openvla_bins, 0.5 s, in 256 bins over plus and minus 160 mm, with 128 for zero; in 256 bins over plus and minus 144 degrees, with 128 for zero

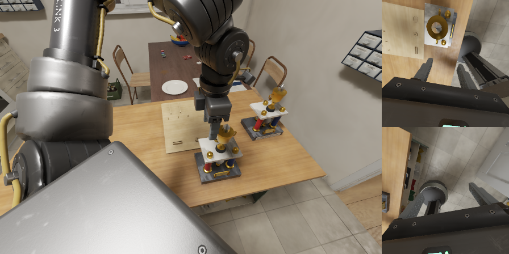R 578 211 311, 0 67 74, 76 48 -44, 110. L 54 -2 415, 1 67 74, 14 74 -66, 60. Base. Head 41 48. Camera 637, 0 -67 -74

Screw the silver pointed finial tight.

128 128 128 128 128 128 255 121 130 123 128 128 128 138 128 128 128 128 128
